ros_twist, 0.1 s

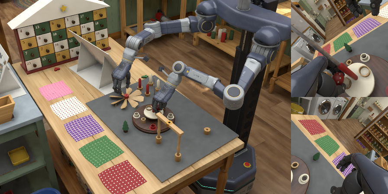R 672 -146 183, 0 1 -100, 95 31 0, 47, tips 15 16 125, 24 78 125, 7 78 125, -10 40 66, -22 39 60. L 558 9 101, 7 -1 -100, -98 -18 -7, 15, tips 14 -30 124, 24 -60 126, 6 -60 124, -10 -43 56, -22 -42 50. Base. Camera 1349 1079 1166, -44 -67 -60, -83 55 0

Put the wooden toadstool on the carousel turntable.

right_twist: {linear: {x: 0.000, y: 0.000, z: 0.000}, angular: {x: 0.00, y: 0.00, z: 0.00}}
right_gripper: {position: 0.047}
right_thumb: {thumb_x: 0.000, thumb_y: 0.000, thumb_z: 0.000}
right_index: {index_x: 0.000, index_y: 0.000, index_z: 0.000}
right_middle: {middle_x: 0.000, middle_y: 0.000, middle_z: 0.000}
right_ring: {ring_x: 0.000, ring_y: 0.000, ring_z: 0.000}
right_little: {little_x: 0.000, little_y: 0.000, little_z: 0.000}
left_twist: {linear: {x: 0.000, y: 0.000, z: 0.000}, angular: {x: 0.00, y: 0.00, z: 0.00}}
left_gripper: {position: 0.000}
left_thumb: {thumb_x: 0.000, thumb_y: 0.000, thumb_z: 0.000}
left_index: {index_x: 0.000, index_y: 0.000, index_z: 0.000}
left_middle: {middle_x: 0.000, middle_y: 0.000, middle_z: 0.000}
left_ring: {ring_x: 0.000, ring_y: 0.000, ring_z: 0.000}
left_little: {little_x: 0.000, little_y: 0.000, little_z: 0.000}
cmd_vel: {linear: {x: 0.000, y: 0.000}, angular: {z: 0.00}}
